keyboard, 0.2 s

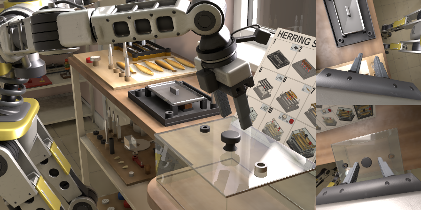R 134 336 783, 27 95 14, 44 0 -90, 55. L -84 374 1542, 0 93 -37, -100 1 2, 34. Base. Camera 539, -1 37 93, 100 3 0

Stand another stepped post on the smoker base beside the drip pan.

L> a26 f5 w27 e2
